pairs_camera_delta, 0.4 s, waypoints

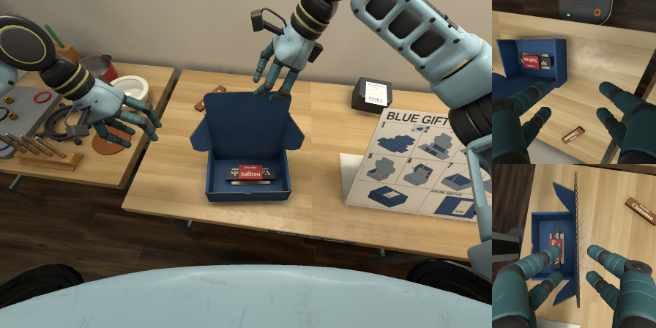R 43 -170 462, -42 45 79, -1 -87 49, 30, tips 19 -23 131, 19 23 131, -19 23 131, -19 -23 131. L -238 -69 472, 34 46 82, -94 18 29, 58, tips 18 37 131, 19 -37 131, -19 -37 131, -19 37 131. Base. Head 0 60. Camera 632, 0 -49 -87

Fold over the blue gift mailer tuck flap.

R: position x=-17 y=+13 z=+32 rotation rx=-0.1 ry=-0.4 rz=-0.8 grip=-15 thumb thumb_x=+0 thumb_y=+6 thumb_z=+0 index index_x=+0 index_y=-10 index_z=+0 middle middle_x=+0 middle_y=-7 middle_z=+0 ring ring_x=+0 ring_y=+10 ring_z=+0 | L: position x=+0 y=+0 z=+0 grip=+1 thumb thumb_x=+0 thumb_y=+0 thumb_z=+0 index index_x=+0 index_y=+0 index_z=+0 middle middle_x=+0 middle_y=+0 middle_z=+0 ring ring_x=+0 ring_y=+1 ring_z=+0 | base forward=+0 left=+0 turn_left=+0.0
